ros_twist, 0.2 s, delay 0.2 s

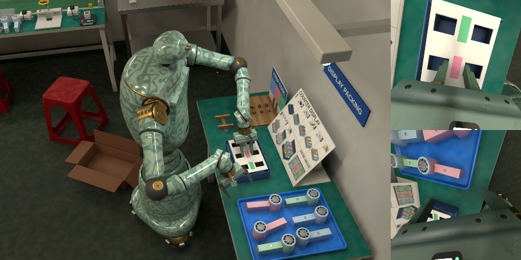R 459 -315 123, 42 7 -91, -69 -63 -37, 110. L 472 -54 58, 21 -33 -92, -93 -37 -8, 35. Base. Camera 497 -1319 1489, -16 69 -71, 98 20 -2

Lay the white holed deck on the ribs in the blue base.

right_twist: {linear: {x: 0.000, y: 0.000, z: 0.000}, angular: {x: 0.00, y: 0.00, z: 0.00}}
right_gripper: {position: 0.110}
left_twist: {linear: {x: 0.003, y: -0.001, z: -0.014}, angular: {x: 0.01, y: 0.11, z: 0.00}}
left_gripper: {position: 0.029}
cmd_vel: {linear: {x: 0.000, y: 0.000}, angular: {z: 0.00}}
